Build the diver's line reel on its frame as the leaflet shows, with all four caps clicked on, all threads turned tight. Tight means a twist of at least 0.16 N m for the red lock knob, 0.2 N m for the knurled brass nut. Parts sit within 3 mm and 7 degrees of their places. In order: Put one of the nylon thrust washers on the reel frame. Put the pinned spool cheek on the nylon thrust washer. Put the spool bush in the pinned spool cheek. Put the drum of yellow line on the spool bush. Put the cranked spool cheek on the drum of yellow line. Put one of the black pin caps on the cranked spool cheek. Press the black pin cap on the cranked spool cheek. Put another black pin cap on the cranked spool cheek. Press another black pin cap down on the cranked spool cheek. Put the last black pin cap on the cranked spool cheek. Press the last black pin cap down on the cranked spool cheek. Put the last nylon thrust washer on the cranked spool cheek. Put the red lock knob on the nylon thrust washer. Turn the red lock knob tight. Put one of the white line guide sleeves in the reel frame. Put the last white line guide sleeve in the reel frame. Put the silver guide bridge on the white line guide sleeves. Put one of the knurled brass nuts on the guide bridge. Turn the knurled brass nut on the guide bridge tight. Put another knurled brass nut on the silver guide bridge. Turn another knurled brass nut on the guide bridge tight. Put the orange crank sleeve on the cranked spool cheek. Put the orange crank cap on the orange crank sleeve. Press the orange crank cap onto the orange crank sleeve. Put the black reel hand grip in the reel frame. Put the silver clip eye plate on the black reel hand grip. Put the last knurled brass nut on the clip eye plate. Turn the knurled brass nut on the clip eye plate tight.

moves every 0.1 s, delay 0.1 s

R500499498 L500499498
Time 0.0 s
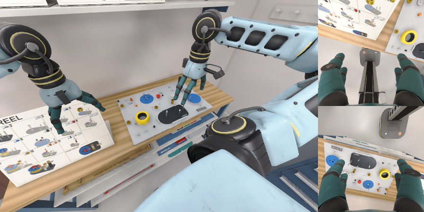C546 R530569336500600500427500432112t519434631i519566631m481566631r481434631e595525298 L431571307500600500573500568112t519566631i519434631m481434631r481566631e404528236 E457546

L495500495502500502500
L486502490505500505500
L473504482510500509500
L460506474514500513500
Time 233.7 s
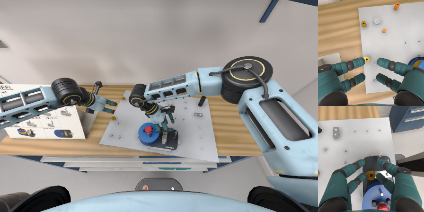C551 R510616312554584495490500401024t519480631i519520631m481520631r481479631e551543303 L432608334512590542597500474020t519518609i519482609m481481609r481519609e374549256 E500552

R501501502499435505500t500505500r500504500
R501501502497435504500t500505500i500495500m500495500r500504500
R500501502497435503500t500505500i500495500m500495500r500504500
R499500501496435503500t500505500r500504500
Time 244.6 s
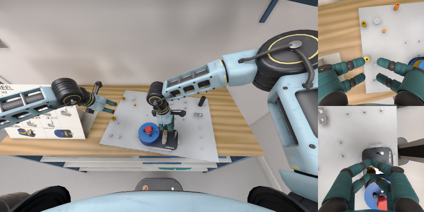C551 R510619312526597497488500401000t519494630i519507630m481506629r481492630e562529300 L432608334511590542597500474020t519518609i519482609m481481609r481519609e373549256 E500552

R499500506500431500500m500497499e506492497
R498500505501431501500
R497500503501431501500
R496499502500431500500
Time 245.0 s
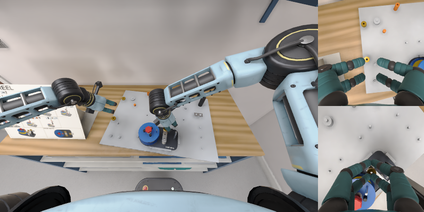C551 R509619315519597518568500426000t519494630i519507630m481505630r481492630e564527299 L432608334512590542597500474020t519518609i519482609m481481609r481519609e374549256 E500552

R495499501500431500500m500497499r500503499e521497495
R494499500500431500500e524499495
R494500499501430501500e526500494
R495500497500430501500m500496499e527503494
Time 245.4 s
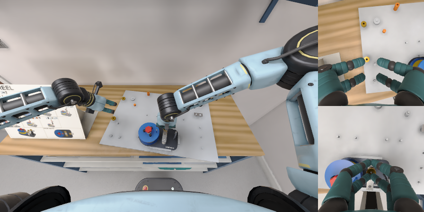C551 R506619316499597526600500503000t519494630i519507630m481505630r481492630e571526297 L432609334512590542597500474020t519518609i519482609m481481609r481519609e373549256 E500552

R495500496500430501500e525505494
R496499495500431501500
R497500494500431501500
R498499494500431501500i500497499r500503499
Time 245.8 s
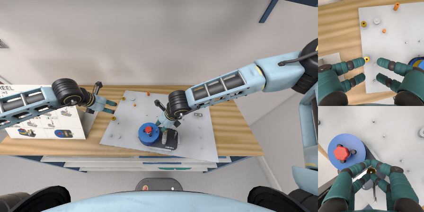C551 R504619315479597516563500578000t519494630i519507630m481505630r481492630e580527295 L432609334512590542597500474020t519518609i519482609m481481609r481519609e373549256 E500552

R499500493500430501500
R500501493501430501500
R501504493500438501500
R501506497500478501500e498509503
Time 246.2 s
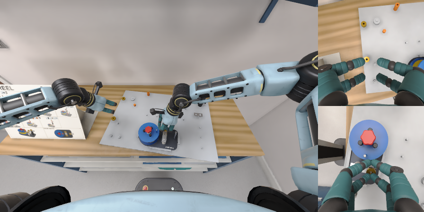C551 R503619312474596495483500598000t519494630i519507630m481505630r481492630e585534295 L432609334511590542597500474020t519518609i519482609m481481609r481519609e373549256 E500552

R500507501500523500500
R501505504500556500500
R501504504500567500500
R503504505500570500500m500497499
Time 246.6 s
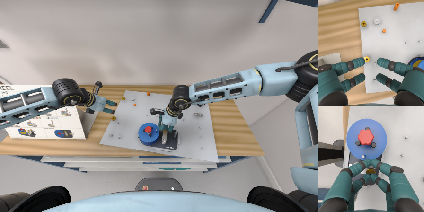C551 R503621313474596502508500600000t519494630i519507630m481505630r481492630e584534296 L432609334511590542597500474020t519518609i519482609m481481609r481519609e373549256 E500552

R504504504500570500500e481484502
R505504503500570501500e478489504
R506503503501571501500e476495506
R507503501501571501500e475498507
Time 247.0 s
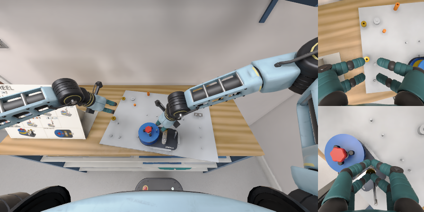C551 R505621316487597522586500551000t519494630i519507630m481505630r481492629e577527296 L432609334511590542597500474020t519518609i519482609m481481609r481519609e373549256 E500552

R507503500501571500500e473500507
R507503499501570500500m500497499
R507503498501570500500
R506503496501571500500
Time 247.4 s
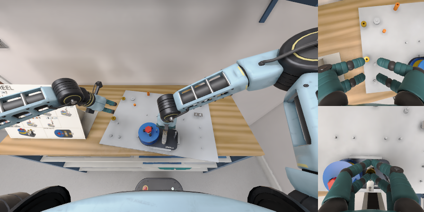C551 R507620316506597525598500478000t519494630i519507630m481505630r481492629e570527298 L432608334511590542597500474020t519518609i519482609m481481609r481519609e373549256 E500552

R506503495501571500500e479508506
R505503494501571499500e481507505
R504503493501570499500r500501499e485507504
R502503493500570499500e490508503
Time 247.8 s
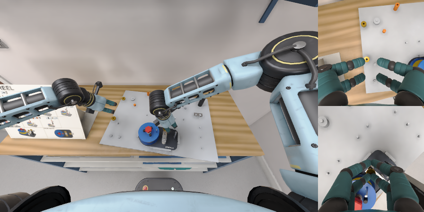C551 R510621314523597512546500411000t519494630i519507630m481505629r481493629e564530300 L432609334511590542597500474020t519518609i519482609m481481609r481519609e373549256 E500552

R501503493500570499500r500501500
R500503493500571499500
R499503494501571499500m500498500
R498503494500571499500
